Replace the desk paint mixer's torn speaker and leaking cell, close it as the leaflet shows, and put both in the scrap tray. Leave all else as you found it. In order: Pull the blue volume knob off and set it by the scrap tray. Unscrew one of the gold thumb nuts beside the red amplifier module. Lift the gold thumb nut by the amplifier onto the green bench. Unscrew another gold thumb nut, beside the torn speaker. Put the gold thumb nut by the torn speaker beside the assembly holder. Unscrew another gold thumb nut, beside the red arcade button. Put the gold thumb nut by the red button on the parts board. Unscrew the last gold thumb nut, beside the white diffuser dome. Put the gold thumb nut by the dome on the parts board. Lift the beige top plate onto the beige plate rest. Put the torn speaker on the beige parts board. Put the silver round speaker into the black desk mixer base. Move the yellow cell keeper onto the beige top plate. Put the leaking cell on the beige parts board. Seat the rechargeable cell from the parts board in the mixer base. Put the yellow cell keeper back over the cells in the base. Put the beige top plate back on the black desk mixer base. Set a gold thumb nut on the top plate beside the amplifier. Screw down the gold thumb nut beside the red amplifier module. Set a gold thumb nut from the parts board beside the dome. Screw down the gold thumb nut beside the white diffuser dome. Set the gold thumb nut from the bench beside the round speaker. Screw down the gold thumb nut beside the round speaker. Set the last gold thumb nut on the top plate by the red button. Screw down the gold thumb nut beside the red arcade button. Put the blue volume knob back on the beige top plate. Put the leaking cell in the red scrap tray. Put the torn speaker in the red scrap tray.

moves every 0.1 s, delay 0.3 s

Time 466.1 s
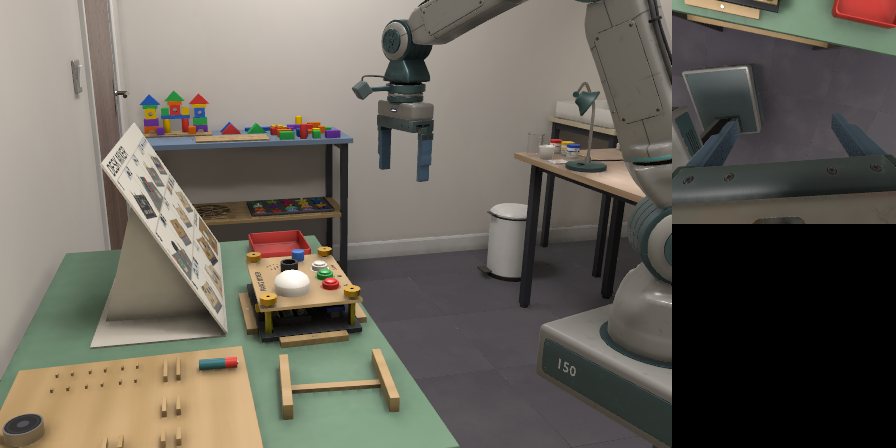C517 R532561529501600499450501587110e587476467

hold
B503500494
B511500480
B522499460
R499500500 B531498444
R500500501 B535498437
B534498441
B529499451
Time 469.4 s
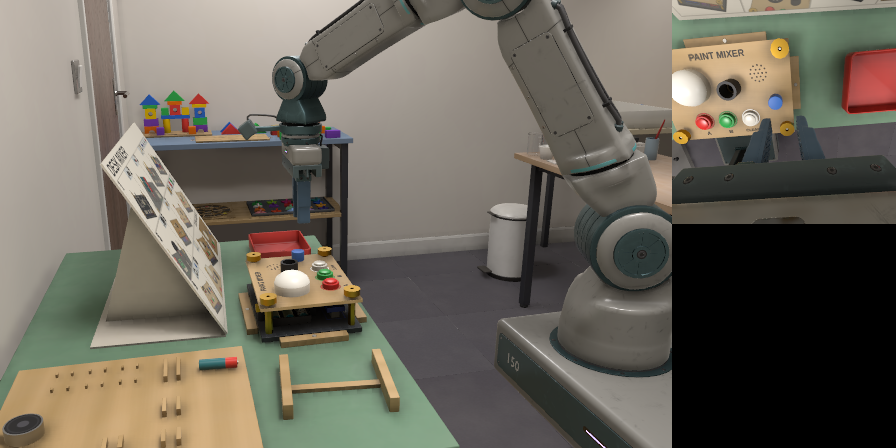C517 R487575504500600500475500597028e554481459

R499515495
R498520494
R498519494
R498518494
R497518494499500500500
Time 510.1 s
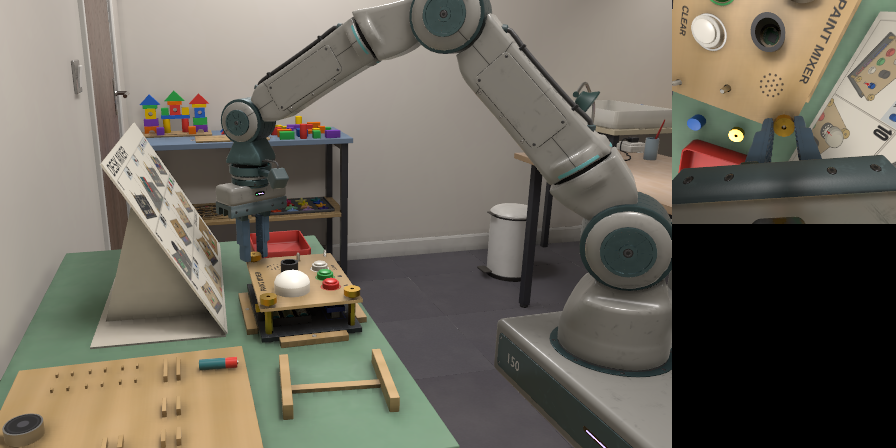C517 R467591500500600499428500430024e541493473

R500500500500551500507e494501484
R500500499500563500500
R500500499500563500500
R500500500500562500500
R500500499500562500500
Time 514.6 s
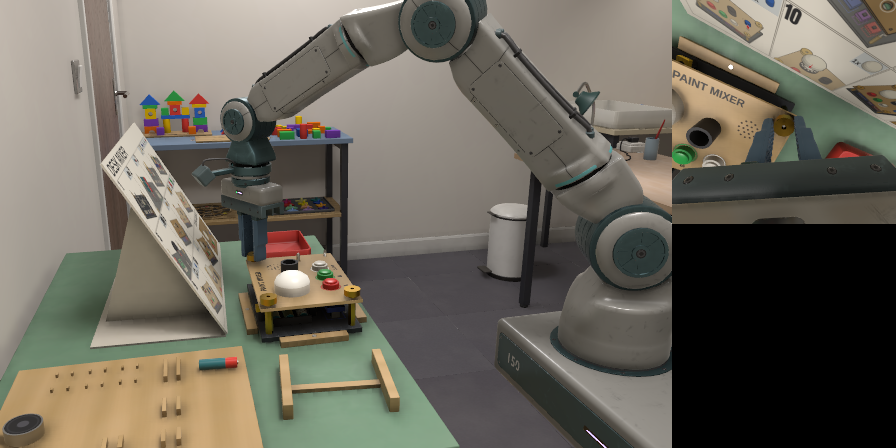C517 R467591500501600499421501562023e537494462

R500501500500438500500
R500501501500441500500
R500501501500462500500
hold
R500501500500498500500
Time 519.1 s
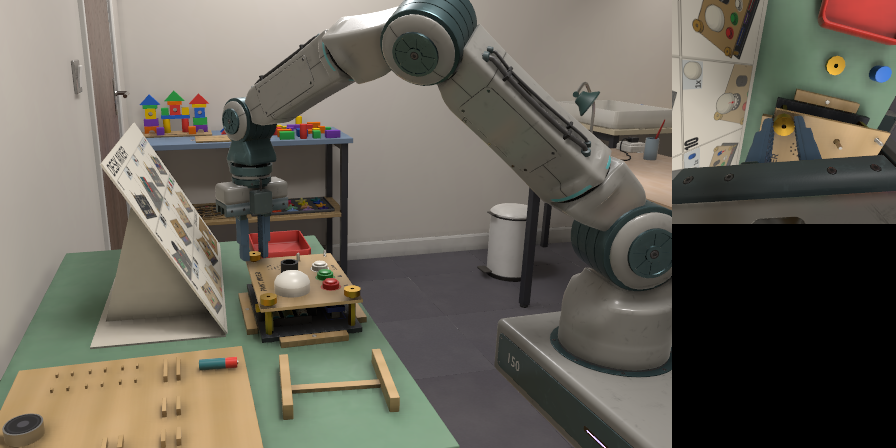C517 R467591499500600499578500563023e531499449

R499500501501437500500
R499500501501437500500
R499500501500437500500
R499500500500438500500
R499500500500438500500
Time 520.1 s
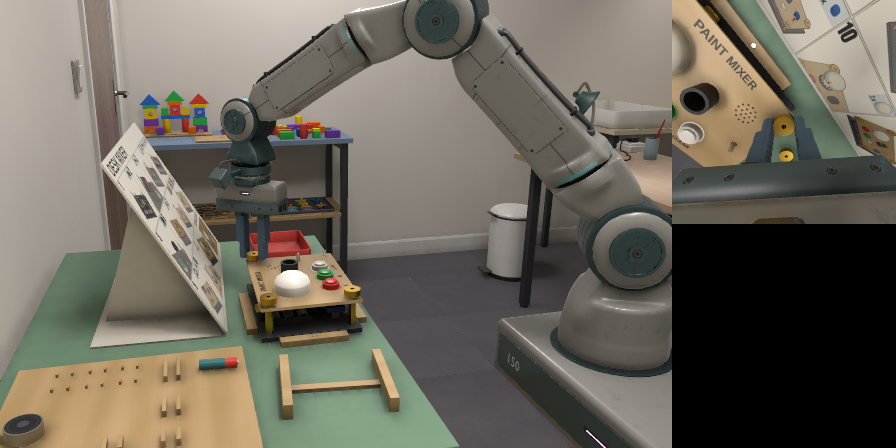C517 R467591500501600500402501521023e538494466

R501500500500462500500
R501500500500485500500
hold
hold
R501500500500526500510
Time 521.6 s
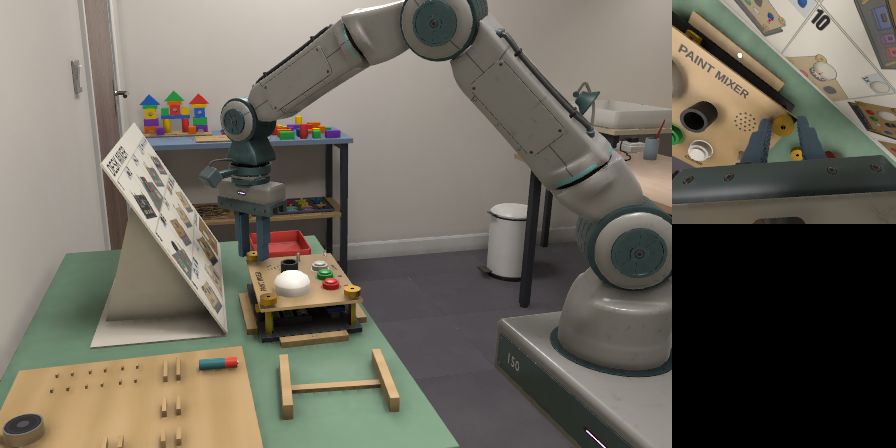C517 R467591500500600499422501562030e537494463

R500500500500562500500
R500500500500562500500
R500500500500562501500e492508482
R500500500500562501500
R500500499500562500500
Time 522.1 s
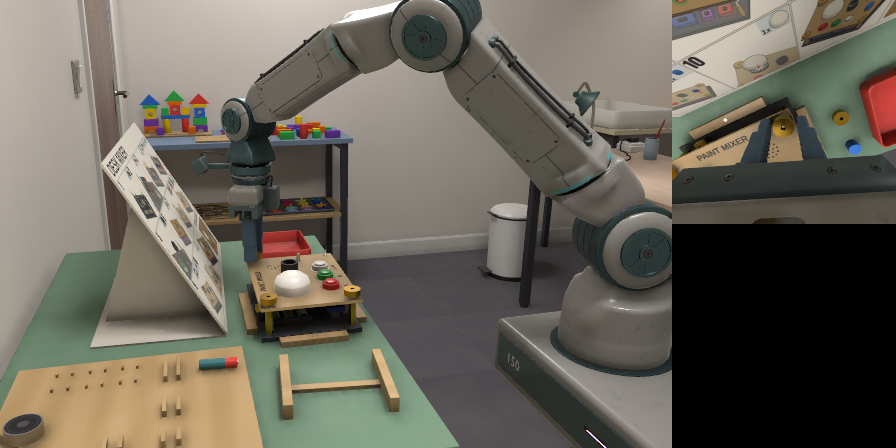C517 R467591500501600500522500598030e533497454

R500500500499563500500
R500500500500563500500
R500500500500563500500e490513483
R500500499500562500500
R500500500500562500500
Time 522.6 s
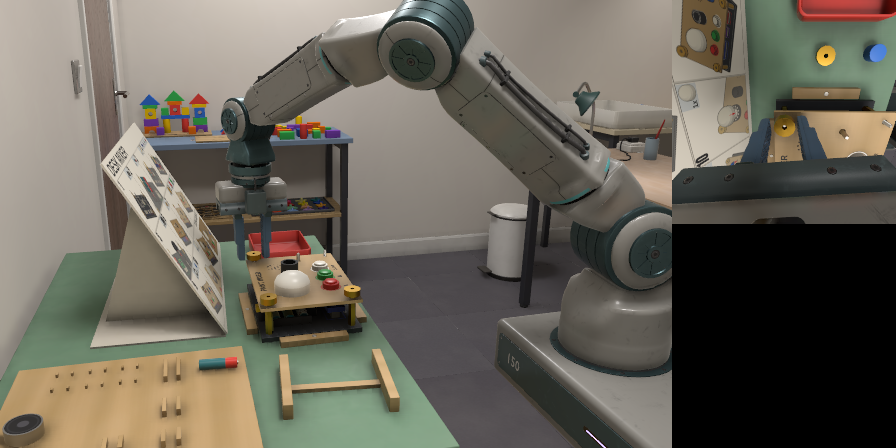C517 R467591500500600500597500523030e529501446

R500500501500562500500e490516486
R500500500500562501500
R500500499500554501469
R501500500500513500500
R500500500500468499500e503494506
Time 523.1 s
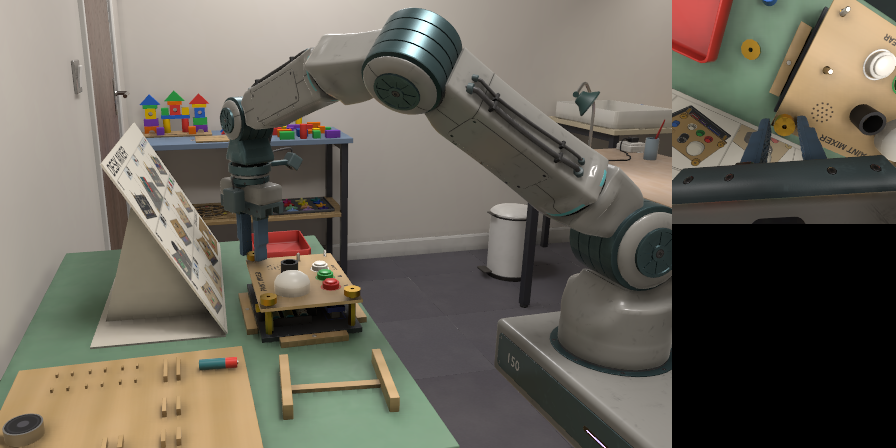C517 R467591500501600500563499422030e524508438

R500501500500442500500
R500501501500437500500
R500501501500437500500
R500501501500437500500e509488514
R500501501500437500500
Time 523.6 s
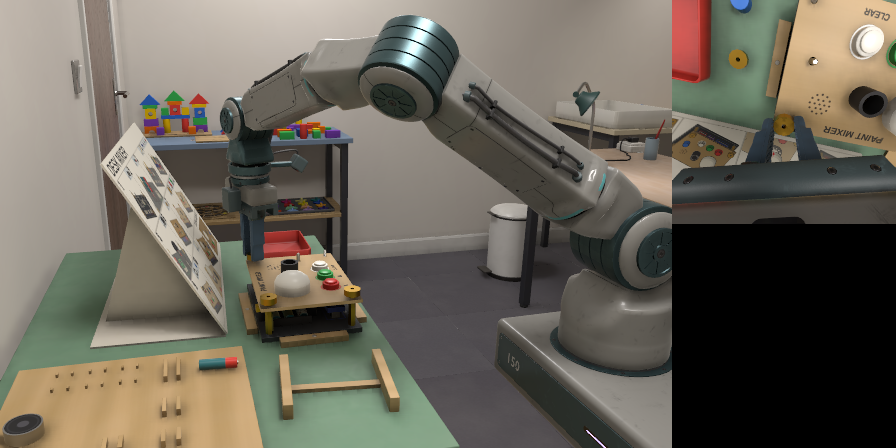C517 R467591499500600500562500422023e524508437

R499501501500438500500
R499501501500438500500
R499501501501437500500
R499501501501437500500
R499501501500438500500e507493515
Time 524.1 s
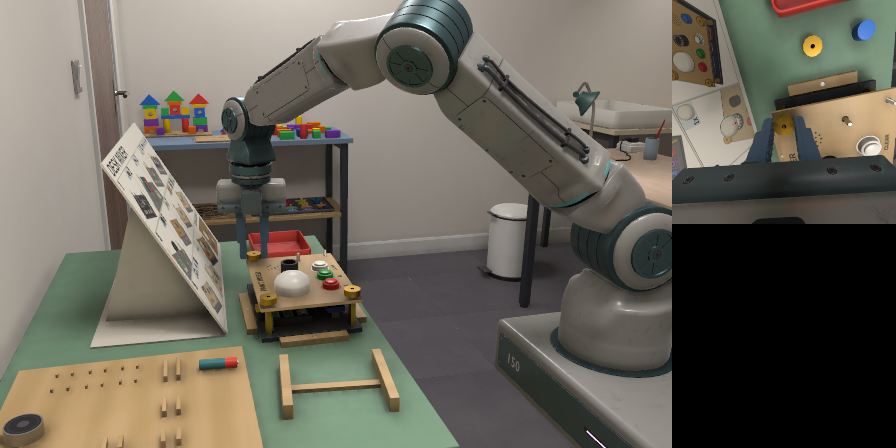C517 R467591499500600499597500523023e529501445

R499501501500438500500
R499501501500437500500
R499501501500437500500
R499501501500438500500
R499501501500438500500
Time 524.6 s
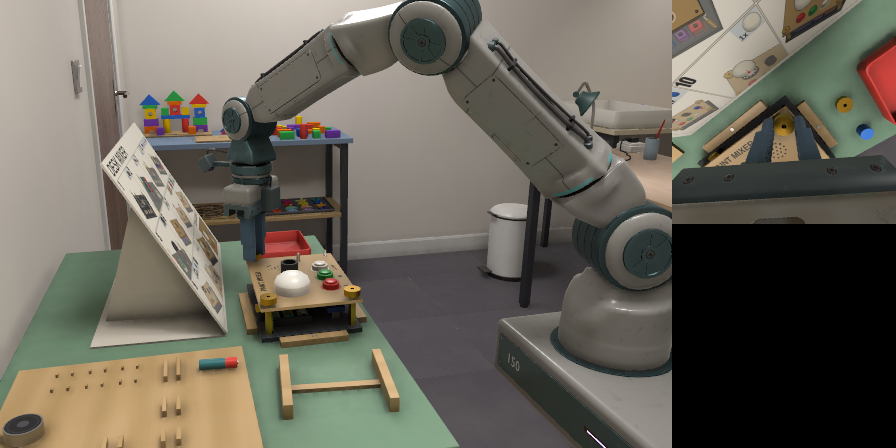C517 R467591499501600499522500598023e533497454

R499501501500437500500e506497513
R499501500500437500500
R499501500500437500500
R499501500500438500500
R499501500500438500500
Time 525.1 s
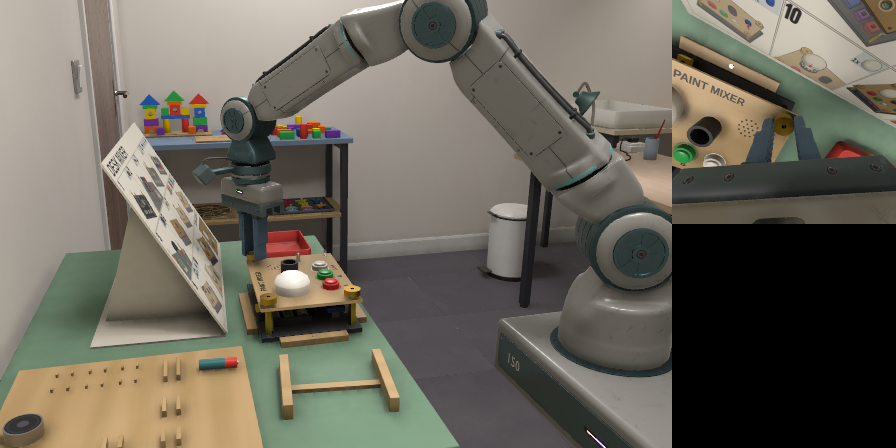C517 R467591500501600499421501562023e537494462

R499501500500437500500
R500501500500441500500
R500501500500463500500
R500501500500486500500
hold
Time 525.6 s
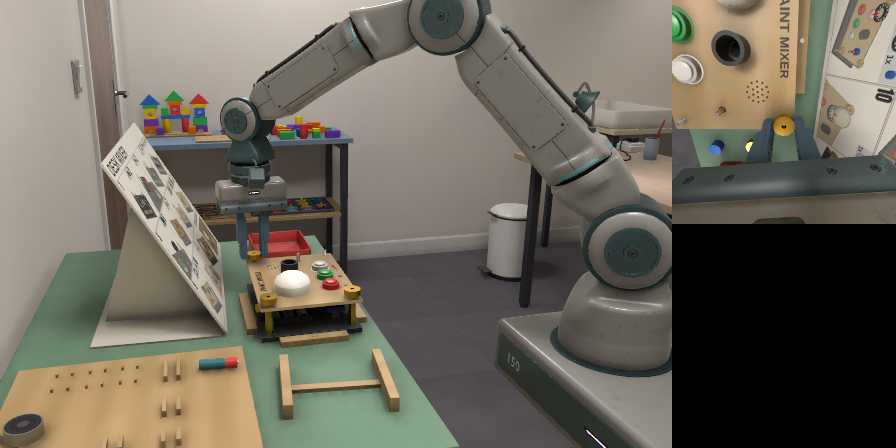C517 R467591500501600500406501466023e540493470

hold
R500501500500524500510
R500501500499549500508e494501486
R500500500499561500500
R500499500500561500500
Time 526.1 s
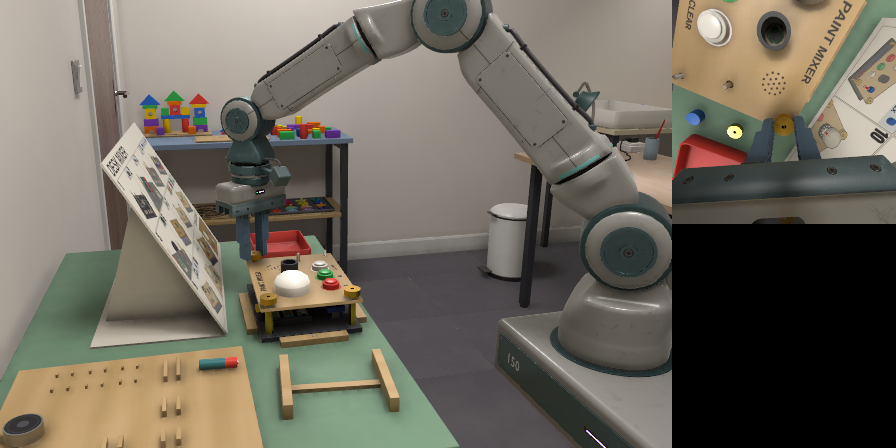C517 R467591500500600500430500429023e541493473

R500500500500561500500
R500500499500561500500
R500500500500561500500
R500500500500561500500
R500500500500561500500e492505482
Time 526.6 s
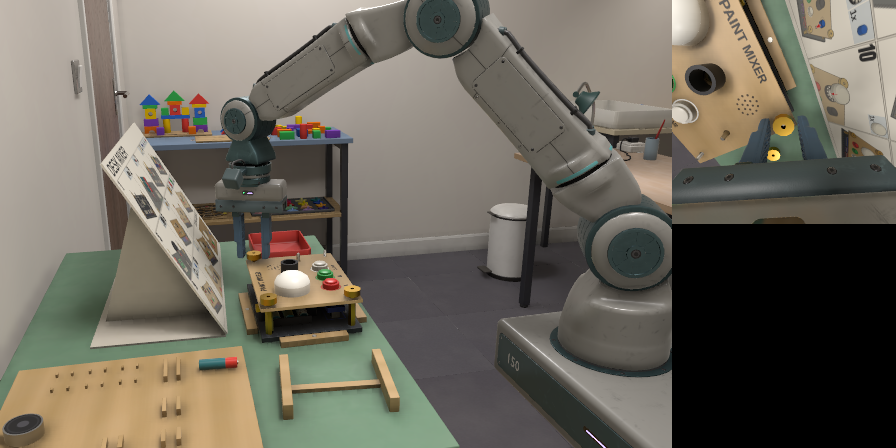C517 R467591500500600499402501520031e538494466

R500500500500561500500
R500500499500561500500
R500500500500561500500
R500500500500561500500
R500500500500561500500
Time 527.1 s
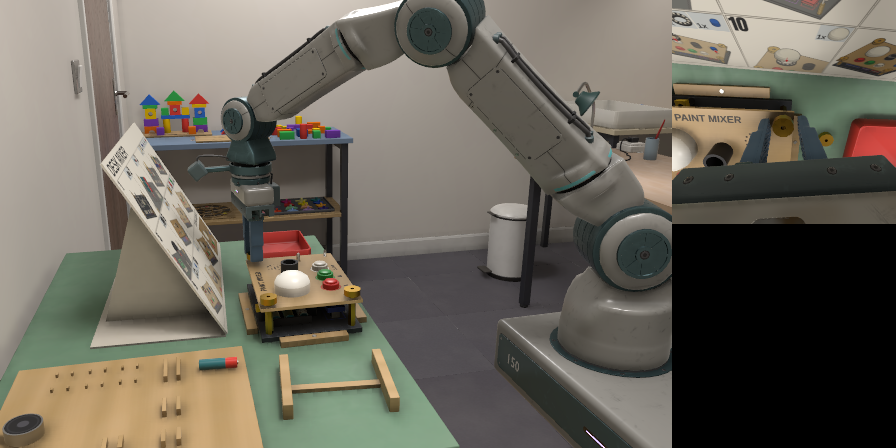C517 R467591500500600500473500596031e535495457

R500500500500561500500e491509483
R500500500500561500500
R500500500500561501500
R500500501500561501500e491511484
R500500500499561500500
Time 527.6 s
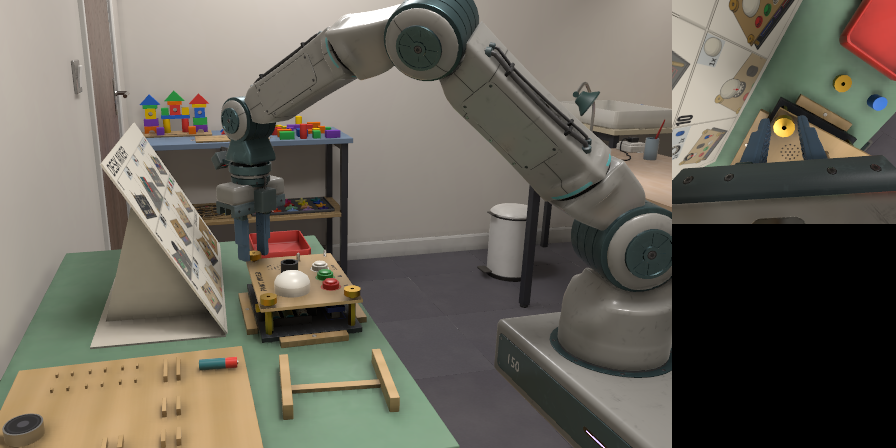C517 R467591500501600500573500568031e531499449

R500500499499561500500
R500500500500561500500
R500500500500553500469e491512486
R500501500500512500500
R500500501500468500500
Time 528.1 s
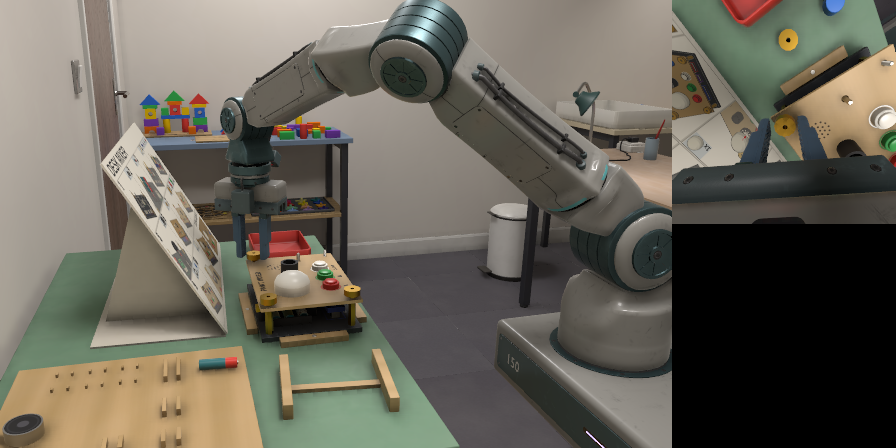C517 R467591500501600499594499466031e526505441

R500500501500443500500
R500500501501438500500
R500500501500438500500e509489514
R500500501500439500500
R500500501500439500500
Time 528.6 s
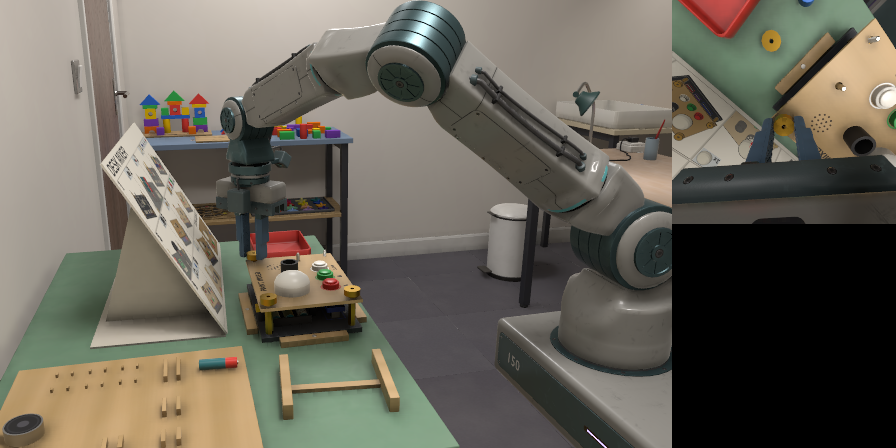C517 R467591499501600500594499466023e526504441

R499500501500439500500
R499500501500439500500
R499500501500439500500
R499500501500439500500e507494513
R499500501500439500500
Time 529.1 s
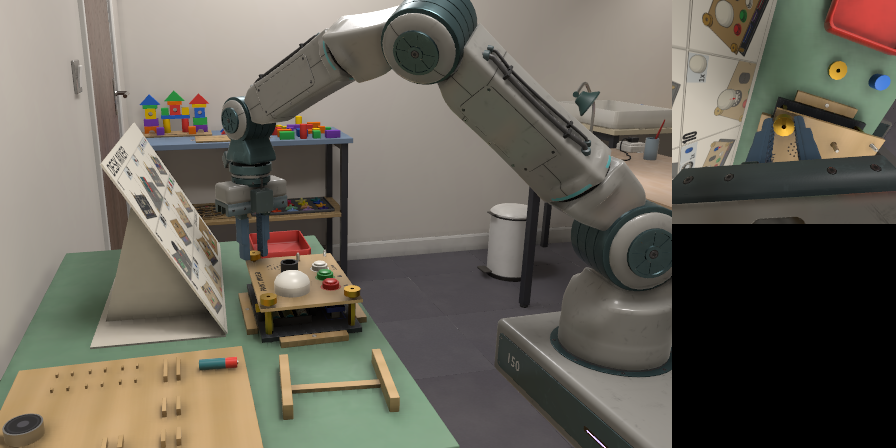C517 R467591499500600500573500568023e531499449

R499500501501439500500
R499500501500439500500
R499500501500439500500
R499501500500438500500
R499501500500438500500
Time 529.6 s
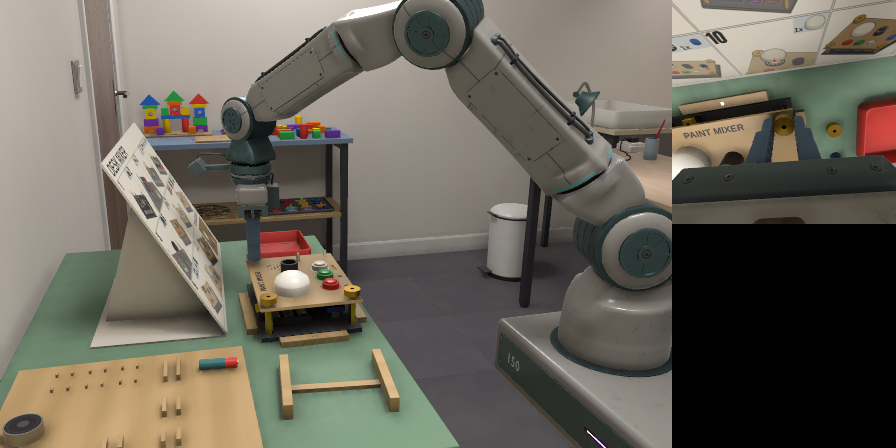C517 R467591500501600499473501596023e535495457

R499500500500439500500
R500500500500439500500e506498512
R500500500500439500500
R500498500500439500500
R500497500500443500500
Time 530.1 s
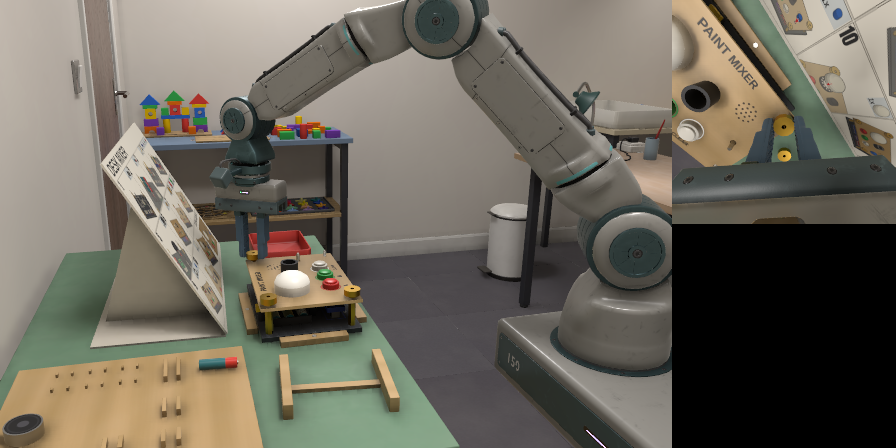C517 R467591500501600499402501519023e538494466

R500498500500463501500
R500499500
R500500500500498500500
hold
R500500500500504500500
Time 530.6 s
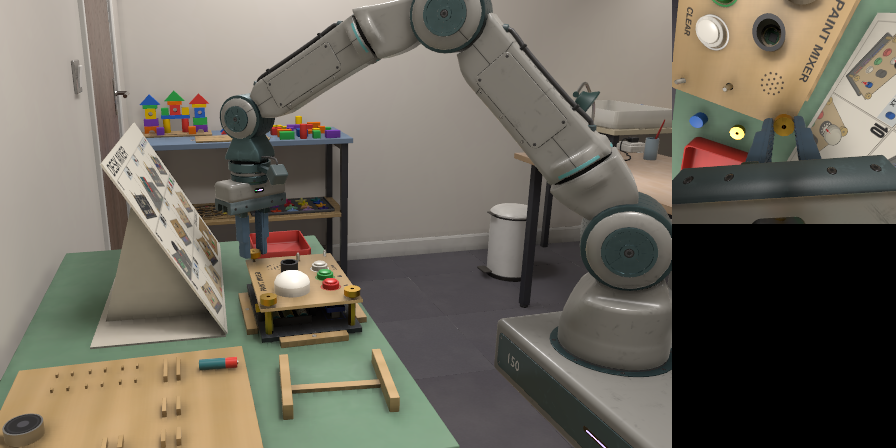C517 R467590500500600500429500430023e541493472

R500497500500522500500
R500494500500541500500
R500492500500551500500
R500492501500553500500
R499490505500552500500e495501487
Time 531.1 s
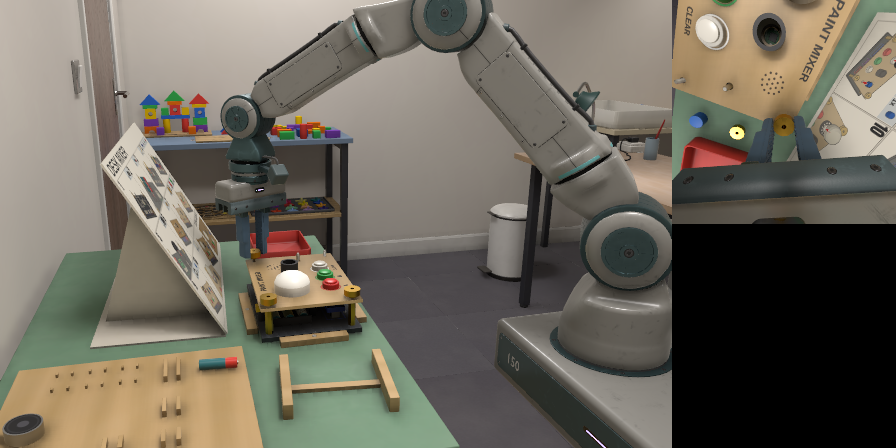C517 R467590500500600500426500432023e541493472

R498490511500552500500e493503490
R497495516500552500500e490507494
R496502519500553500500
R496508518500554500500
R496511518500554500500
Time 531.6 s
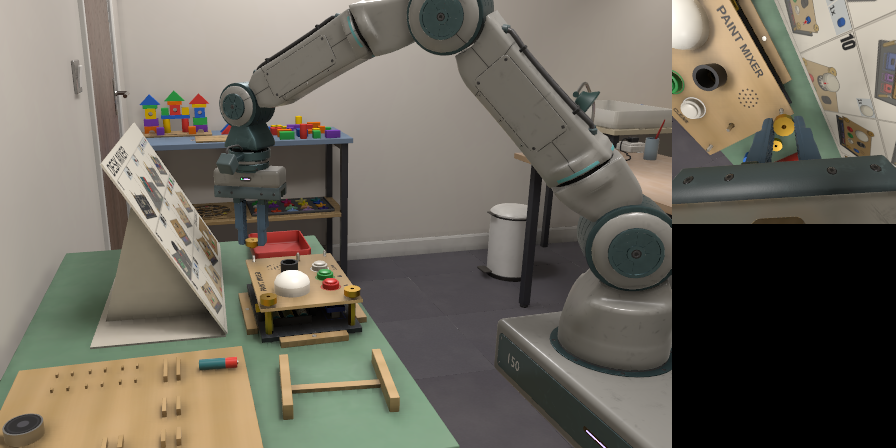C517 R466585502501600500403501525023e539493466

R496513517500554501500
R497515515500554501500
R498516511500554501500
R498518508500551500500e484516492
R499521504500538500500
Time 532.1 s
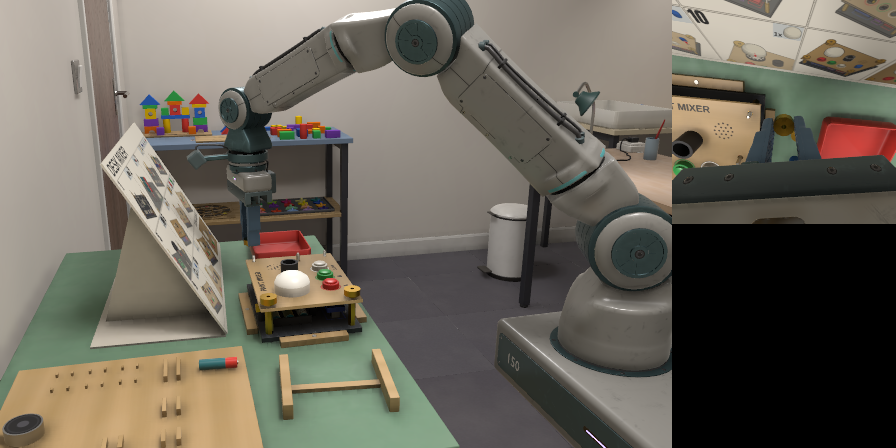C517 R464589511501600500466501594023e532499465

R499523502500523500500
R500523501500511500500
R500521501
R500515500
R501508500
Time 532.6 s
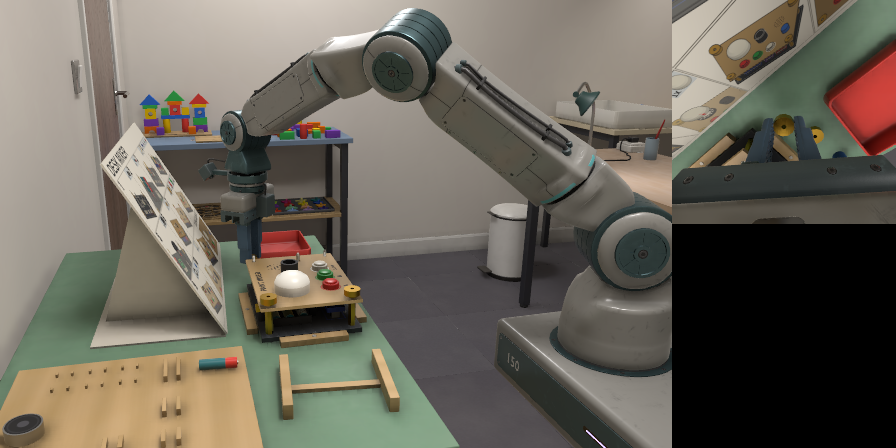C517 R463599515500600500540500592023e525506462

R501504500
R500502500500500500514
hold
hold
hold
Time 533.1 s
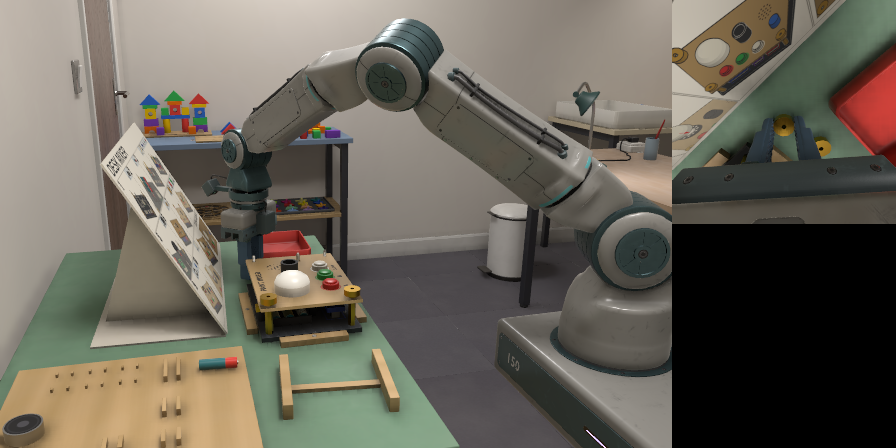C517 R463606515500600500543500590023e523509463

hold
hold
R500486499
R501471499500504500500
R504460496500520501500
R508459492500538500500
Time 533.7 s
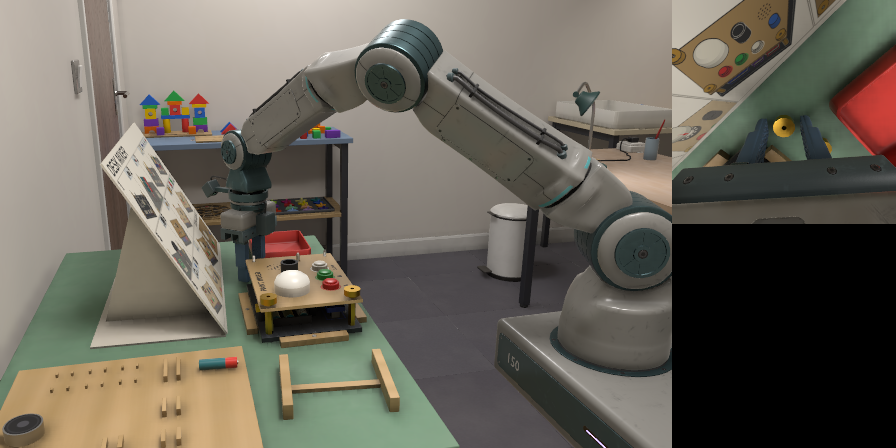C517 R463606515500600500543500590037e523509463

R514462482500551500500
R521468473500556500503e516480464
R527476467500558500500e519479459
R530483464499559500500e521481459
R531489463499559500500e523484459
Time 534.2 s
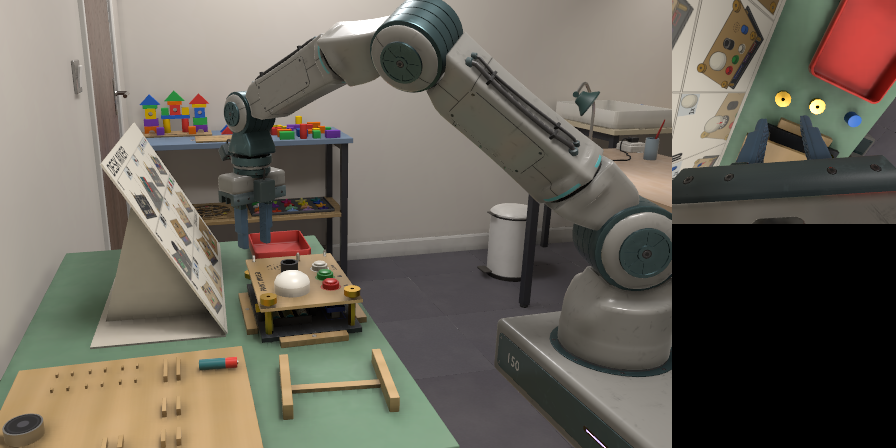C517 R466588511500600500579500561037e529501456

R532493462499559500500e523487459
R532497462500559500500e523490458
R532500462500558499500e522494457
R532503462499558499500e521500456
R532506462499559499500
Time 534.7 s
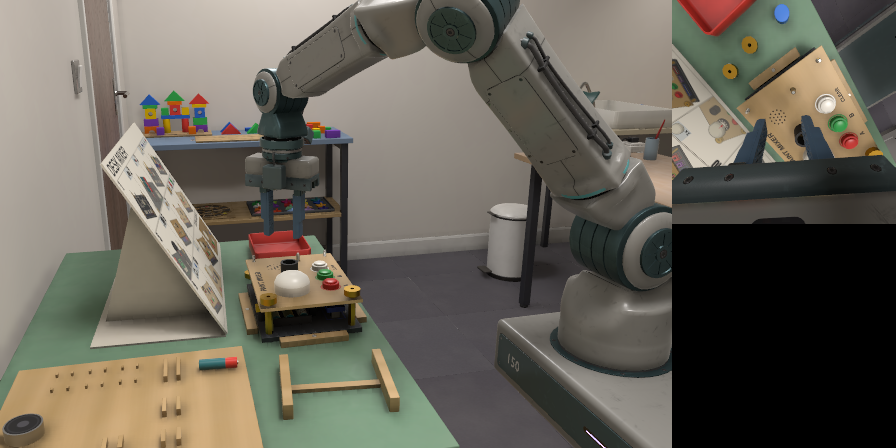C517 R482579493500600500592500462040e541492435

R532509462500559499500
R531511463500558499500
R527515467500555500500
R522519473500551500500
R514521483500544499500
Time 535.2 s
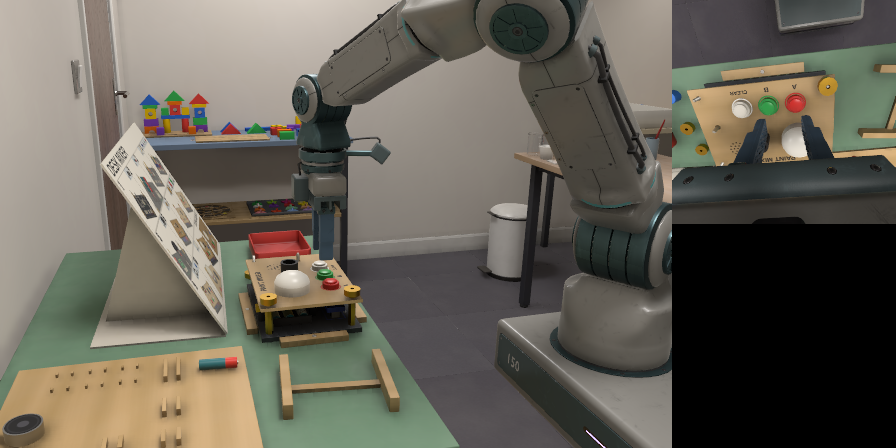C517 R499581474500600500513500401040e552492411

R506519493499536499500
R501512500499522500500
hold
hold
hold
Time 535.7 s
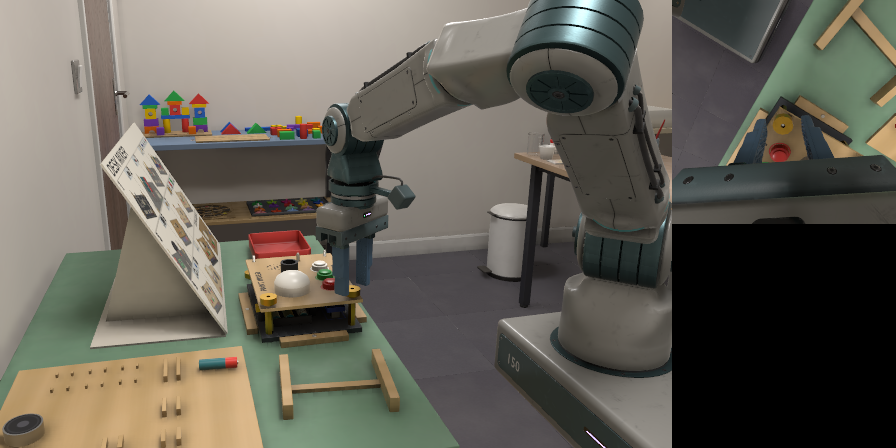C517 R509590462501600500433500425040e554503393

R499500501500499500491
R500500501500500500460
hold
hold
hold
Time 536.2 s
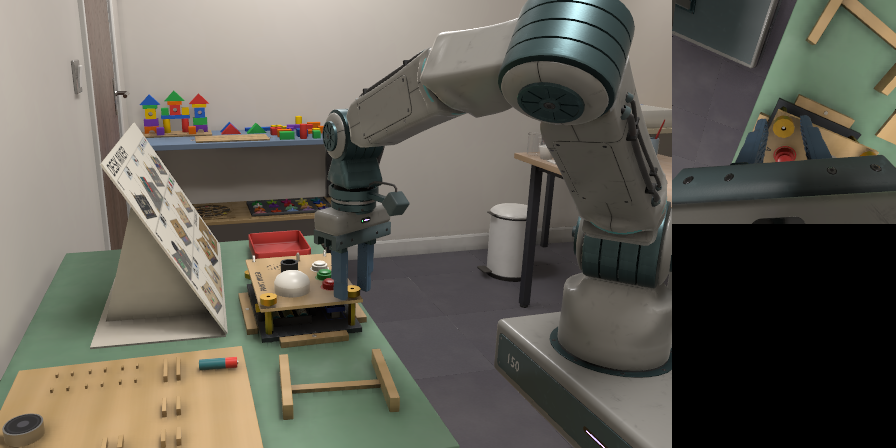C517 R508591463500600499428500430031e553504393

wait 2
R500500500500475500500e504491506
R500500500501450500500
R500500500500438500500
R500500500500438500500
R499500500500438500500
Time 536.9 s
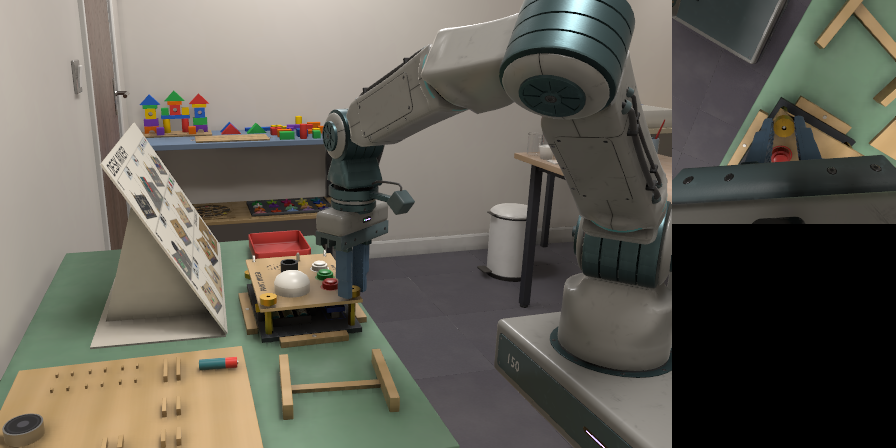C517 R508591463500600500446500416024e553503394

R499500500500438500500
R499500500500438500500
R499500500500438500500
R499500500500438500500
R500500500499438500500
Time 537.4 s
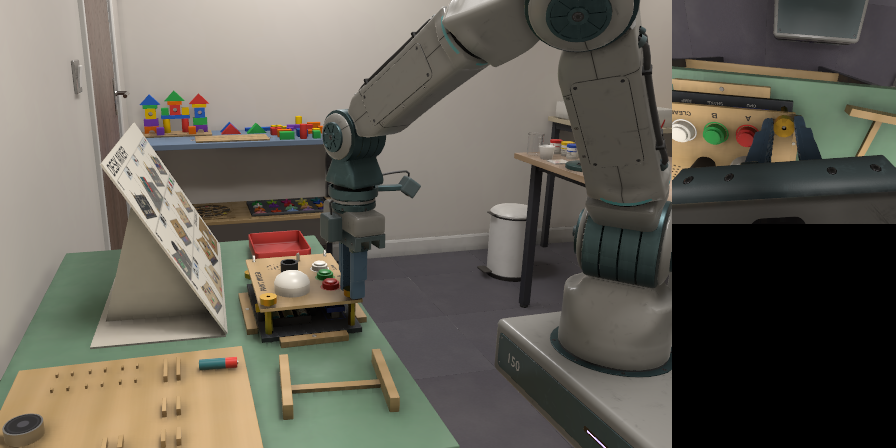C517 R509591463501600500551500414024e561488408

R500500500499438500500
R500500500499438500500
R500500500500438500500e506492523
R500500500500438500500
R500500500500438500500
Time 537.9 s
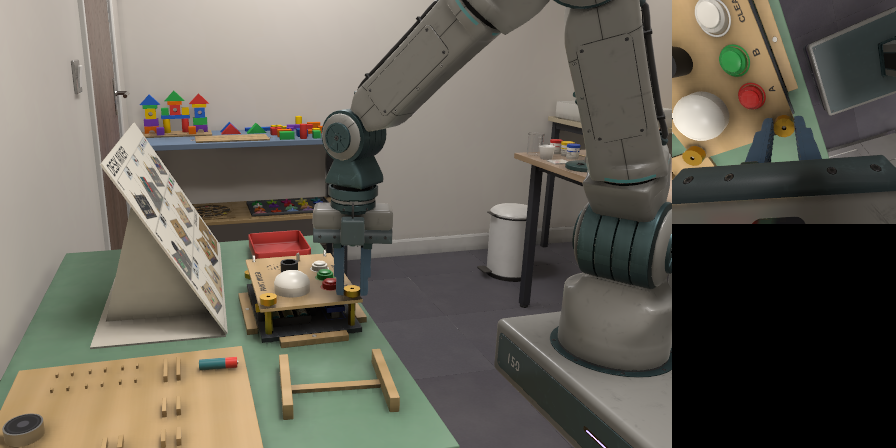C517 R508591463500600500600500509024e567478426

R500500500500438500500
R500500500500438500500
R500500500500438500500
R500500500500438500500
R500500500500438500500
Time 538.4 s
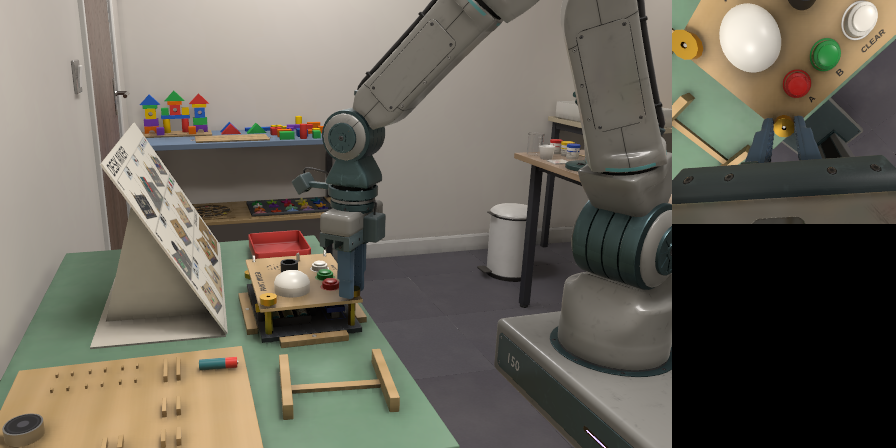C517 R508591463500600500536500593024e570475437

R500500501500438500500
R500500501500438500500e502499505
R500500501501438500500
R500500501501438501500
R500500501500438501500
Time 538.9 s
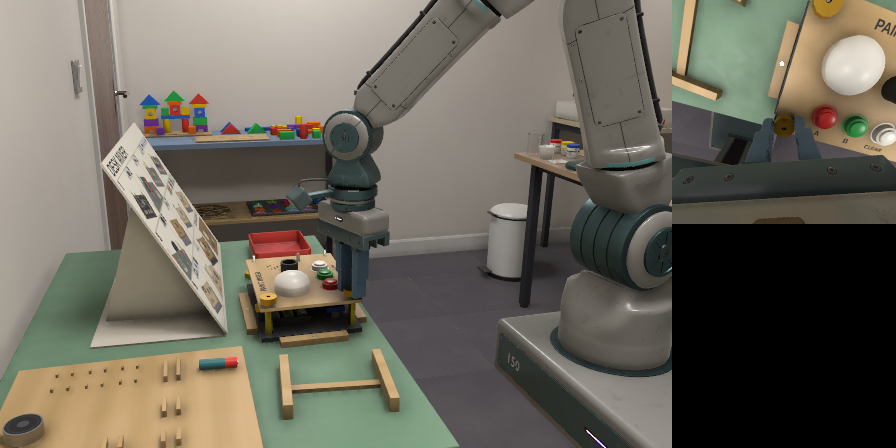C517 R508591463501600499432501573024e571474443

R500500501500438500500
R500500501500438500500
R499500501501442501500
R499500501500462501500
hold
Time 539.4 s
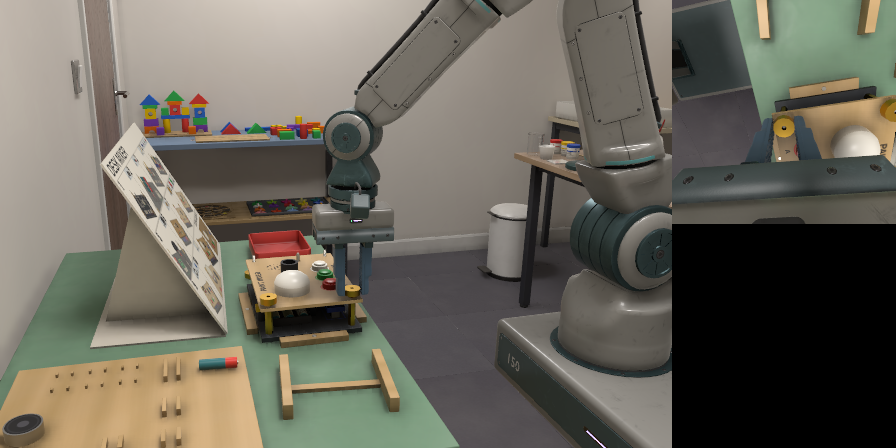C517 R509591463501600499404501471024e572474447

R499500501500498500500
hold
hold
R499500501500525500510
R499500501500550500507
R499500501500563500500
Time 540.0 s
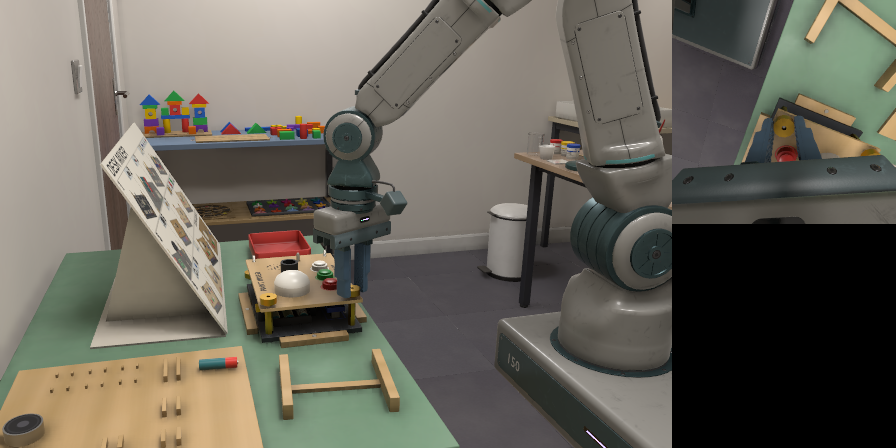C517 R509591463501600499426500432024e572474448

R500500499500564500500e499501490
R501500499500563500500
R500500499500562500500
R500500501500563500500
R500500501500563500500
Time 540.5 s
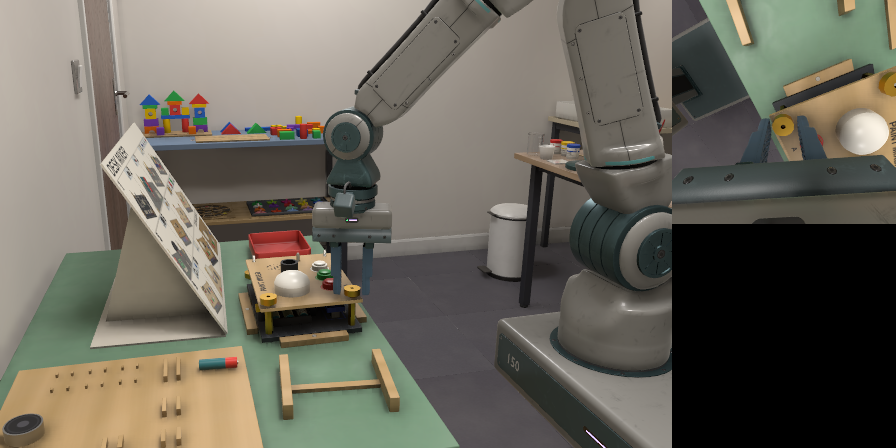C517 R508591463500600499401500516031e572474446

R500500500500562500500
R500500500499562500500e496502488
R500500500499563500500
R500500499500563500500
R501500500500562500500
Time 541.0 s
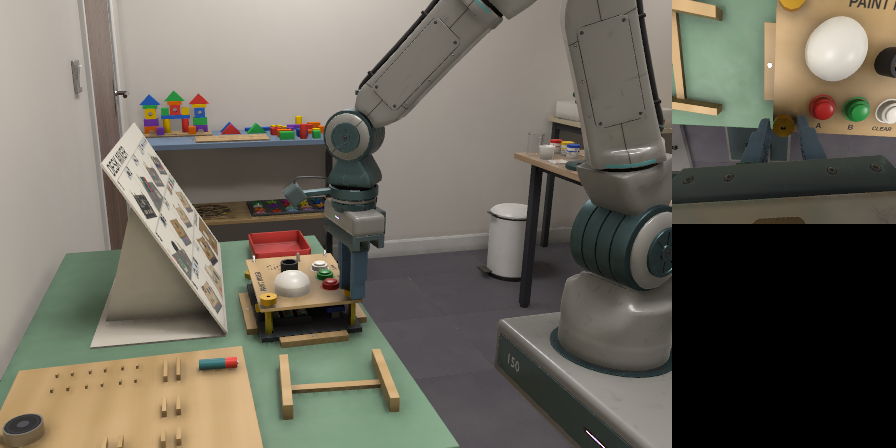C517 R508591463500600500471500596031e571474442

R500500500499562500500
R500500500499563500500e494505481
R500500500500563500500
R500501499500562499500
R500501500500562500500
